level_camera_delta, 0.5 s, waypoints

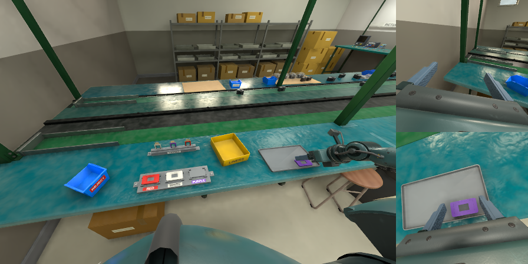R 511 490 398, -8 83 55, 99 1 12, 78. L -673 292 -68, -51 9 86, 85 19 49, 110. Base. Head -10 40. Camera 533, 0 64 77, 100 0 0

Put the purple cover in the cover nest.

R500520498500499500500 B500500500
